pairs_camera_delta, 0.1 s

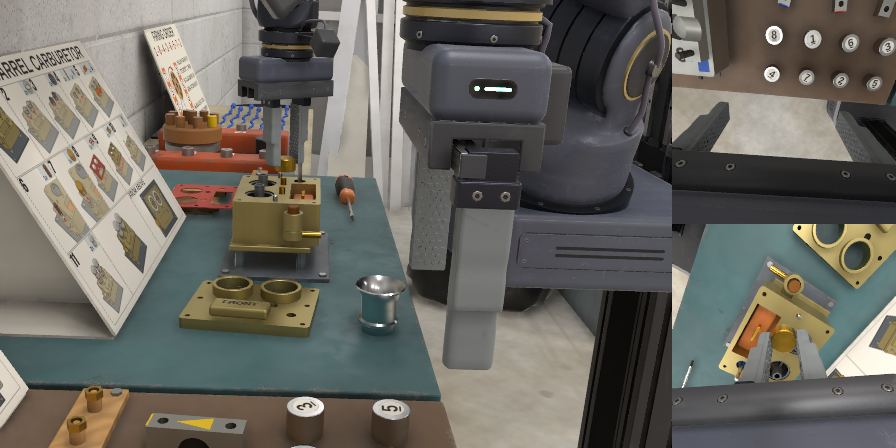R -64 -87 937, -4 95 30, -79 15 -59, 25. L 55 32 377, -4 95 30, -3 -30 95, 110. Base. Camera 1128, 5 -95 -30

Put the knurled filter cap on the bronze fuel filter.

R: position x=+8 y=+10 z=-23 rotation rx=+0.3 ry=-8.9 rz=-2.7 grip=-7 | L: position x=+0 y=+0 z=+0 | base forward=+0 left=+0 turn_left=+0.0
